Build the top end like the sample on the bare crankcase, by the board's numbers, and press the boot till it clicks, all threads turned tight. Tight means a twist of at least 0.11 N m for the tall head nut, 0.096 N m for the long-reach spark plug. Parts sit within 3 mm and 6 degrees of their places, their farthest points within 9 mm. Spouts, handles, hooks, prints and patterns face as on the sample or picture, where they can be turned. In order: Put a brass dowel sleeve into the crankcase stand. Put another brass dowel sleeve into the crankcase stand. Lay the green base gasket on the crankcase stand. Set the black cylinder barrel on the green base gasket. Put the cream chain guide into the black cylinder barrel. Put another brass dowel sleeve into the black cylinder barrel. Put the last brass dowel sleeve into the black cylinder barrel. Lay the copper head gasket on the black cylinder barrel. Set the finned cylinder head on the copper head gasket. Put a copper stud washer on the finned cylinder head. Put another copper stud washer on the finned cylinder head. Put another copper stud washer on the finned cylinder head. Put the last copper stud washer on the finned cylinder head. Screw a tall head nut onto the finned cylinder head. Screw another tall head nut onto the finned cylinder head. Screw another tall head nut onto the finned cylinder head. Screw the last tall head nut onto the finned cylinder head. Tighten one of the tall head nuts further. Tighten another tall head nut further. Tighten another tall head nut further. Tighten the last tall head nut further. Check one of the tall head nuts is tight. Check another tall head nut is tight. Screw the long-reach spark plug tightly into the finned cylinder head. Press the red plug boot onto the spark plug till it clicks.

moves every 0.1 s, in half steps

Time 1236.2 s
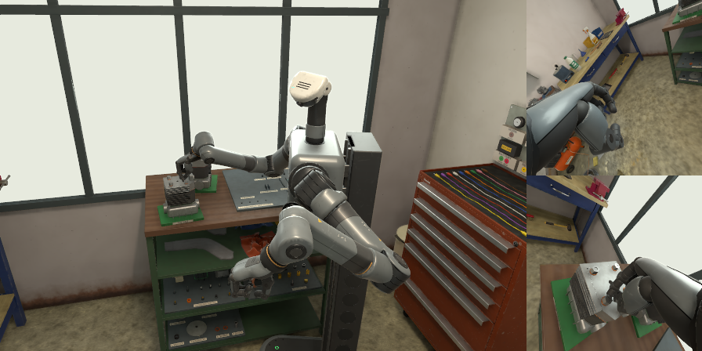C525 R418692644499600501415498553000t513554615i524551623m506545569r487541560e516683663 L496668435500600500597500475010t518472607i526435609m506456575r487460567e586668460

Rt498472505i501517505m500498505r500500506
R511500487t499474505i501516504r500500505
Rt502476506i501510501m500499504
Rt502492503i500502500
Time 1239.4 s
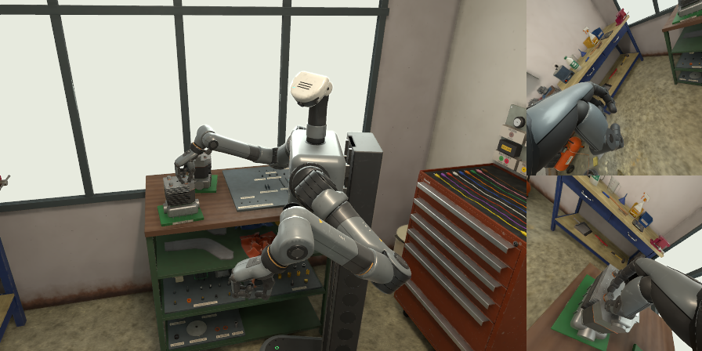C525 R418692643500600499404500473004t516531624i525560625m506543575r487541567e522677671 L496668435500600500597500475010t518472607i526435609m506456575r487460567e586668460

R500500500500506500500t500500499i499495500
R500500500500506500500t501502500i500498500
R500500500500506500500t501513496i499488495m500500499r500500498
R502500501500506500500t503524492i499480491m500500497r500500497
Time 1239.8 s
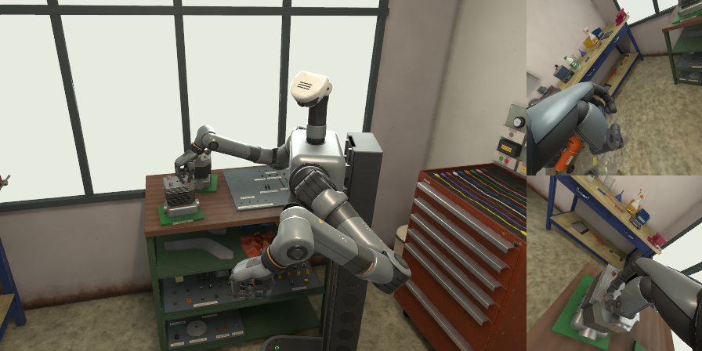C525 R418692643500600499403500477001t516533624i524558625m506543574r487541566e522678671 L496668435500600500597500475010t518472607i526435609m506456575r487460567e586668460

R502500501500508500500t502517494i499487494
R500500500502512501500t503515495m500500497r500500497
R499498502502514501500m500500497r500500497
R499498502500514500500i499487495m500500497r500500497
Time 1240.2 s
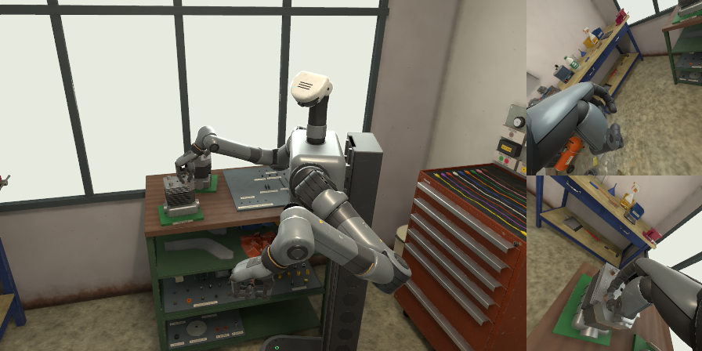C525 R418692643500600500401500486000t515534623i524558624m506543570r487541562e522678670 L496668435500600500597500475010t518472607i526435609m506456575r487460567e586668460

R499498502500514500500
R500498500500514500500t505516495i499485494m500500497r500500497
R499498502500512500500t505519493i498482492m500500497
R499498502500508500500t506522492i498479490m500500497r500501497
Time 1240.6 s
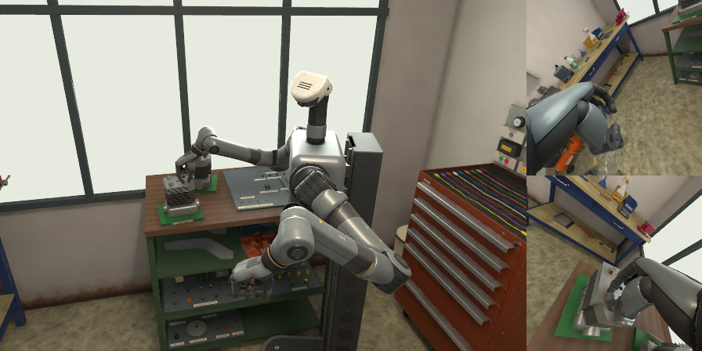C525 R418692643500600500400500495000t514534623i524558624m506544567r487541559e522679670 L496668435500600500597500475010t518472607i526435609m506456575r487460567e586668460

Rt506519493i498482492m500500497
Rt507522492i498480491r500501498
Rt508525490i498477489m500501498r500501499
Rt509529487i498473485r500501499
Rt509531486i498472484m500501499
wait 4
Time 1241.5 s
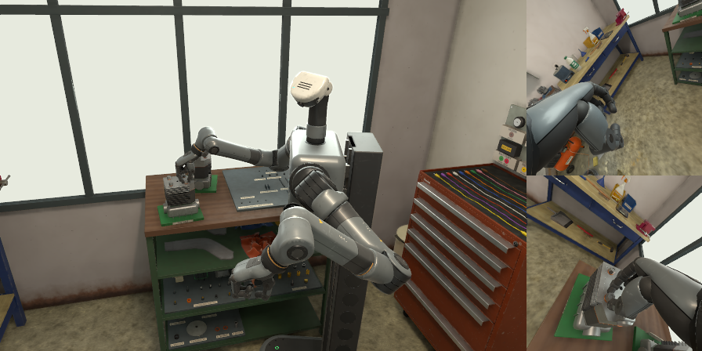C525 R418692642500600500400500496000t513535623i524557624m506545563r486543557e522679670 L496668435500600500597500475010t518472607i526435609m506456575r487460567e586668460

R501498503500510500500
R501498503500522500500
R501498503502526501500
R501498503502526501500t512530487
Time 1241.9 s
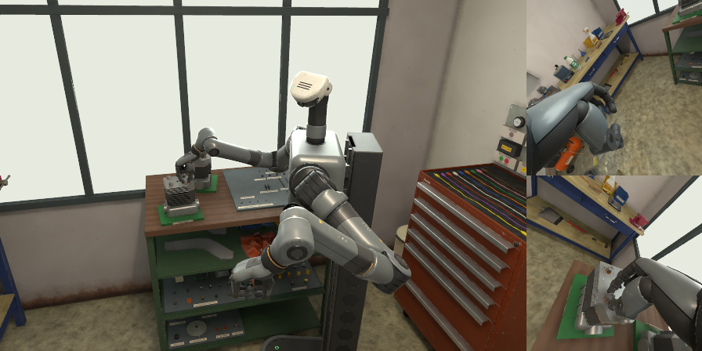C525 R418692642500600500400500508000t512535622i524557624m506545563r486543557e521680668 L496668435500600500597500475010t518472607i526435609m506456575r487460567e586668460

R501498504500526500500
R501498504500526500500
R503498503500528500500t514530486
R500500500500490500500
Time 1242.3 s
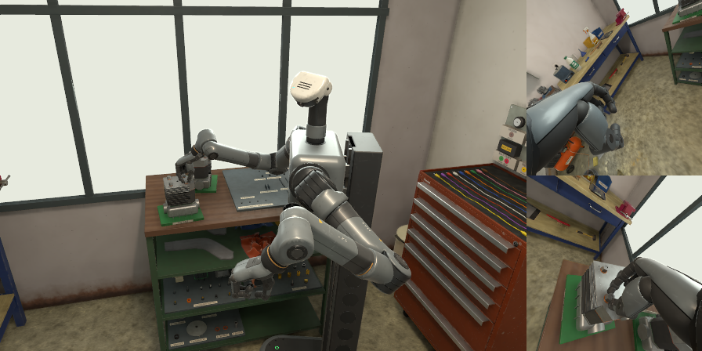C525 R418693643500600500403500525000t511536622i524557624m506545563r486543557e520682666 L496668435500600500597500475010t518472607i526435609m506456575r487460567e586668460

R500500494
hold
R504500482t502514493i498476486 L503502492
R506498483t502511495i498476487
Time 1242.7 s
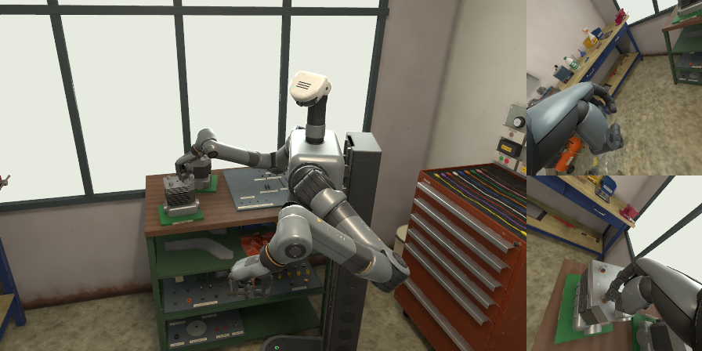C525 R417693644500600500402500519000t517553616i524552622m506545563r486543556e520681667 L496668436500600500597500475010t518472607i526435609m506456575r487460567e586668460

R504496495500500500500 B500500500
hold
Rt504510495i498477487
hold
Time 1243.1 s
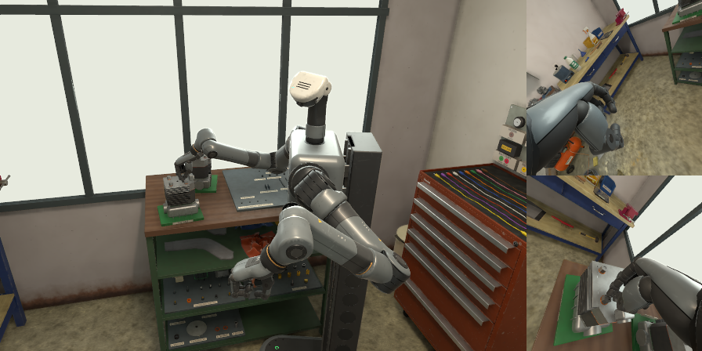C525 R417692644500600500402499520000t514554616i524550622m506545563r486543556e520681667 L496668435500600500597500475010t518472607i526435609m506456575r487460567e586668460

R508498496t505511494
R510498495t506510495
R510498491498496499500t504501500i499488493m500499503r500499502
R511500487t502483505i500506501m500497505r500499505 L504500499
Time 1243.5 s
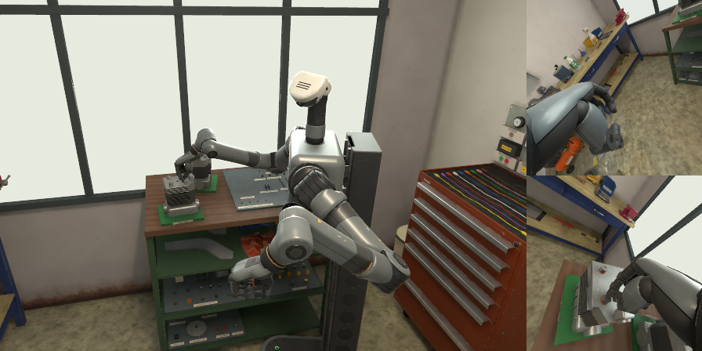C525 R417692644500600500402500519000t514553617i524551623m506545564r487542558e520681667 L496668435500600500597500475010t518472607i526435609m506456575r487460567e586668460

R511500487t501472506i502517503m500500507r500498509
R508500488t501471505i502517503m500500506r500499508 L505500498
Rt503471505m500500506
R501504490t504479503i500504501m500500505r500500502
